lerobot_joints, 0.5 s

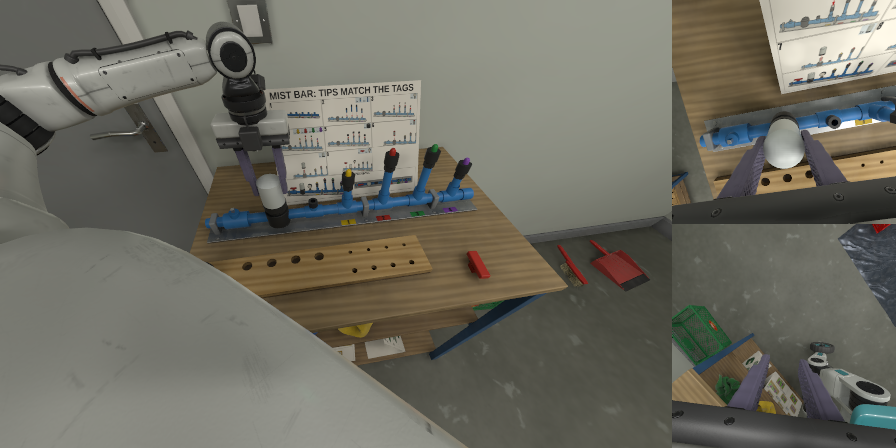R joints 104 85 -78 122 -75 110 -46, 320 -384 193, 1 0 -100, -100 7 -1, 45. L joints 107 78 -98 111 96 -97 73, 393 395 127, 0 0 -100, 64 -76 0, 54. Torso joints 361. Base. Head 33 49. Camera 135 43 467, 55 36 -75, 55 -84 0
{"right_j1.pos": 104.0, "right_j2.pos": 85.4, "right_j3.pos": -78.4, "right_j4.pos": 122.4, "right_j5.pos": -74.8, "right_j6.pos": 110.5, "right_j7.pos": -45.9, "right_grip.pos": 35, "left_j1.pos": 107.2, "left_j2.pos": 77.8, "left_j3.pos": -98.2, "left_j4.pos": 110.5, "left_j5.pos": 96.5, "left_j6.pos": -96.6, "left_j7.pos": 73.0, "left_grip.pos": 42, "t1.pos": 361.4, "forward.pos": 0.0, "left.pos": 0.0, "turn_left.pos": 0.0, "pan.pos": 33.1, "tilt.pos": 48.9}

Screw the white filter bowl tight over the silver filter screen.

{"right_j1.pos": 104.0, "right_j2.pos": 85.4, "right_j3.pos": -78.4, "right_j4.pos": 122.4, "right_j5.pos": -74.9, "right_j6.pos": 110.5, "right_j7.pos": -46.0, "right_grip.pos": 35, "left_j1.pos": 107.1, "left_j2.pos": 77.5, "left_j3.pos": -98.1, "left_j4.pos": 111.0, "left_j5.pos": 96.4, "left_j6.pos": -96.6, "left_j7.pos": 73.8, "left_grip.pos": 34, "t1.pos": 361.4, "forward.pos": 0.0, "left.pos": 0.0, "turn_left.pos": 0.0, "pan.pos": 33.0, "tilt.pos": 48.9}
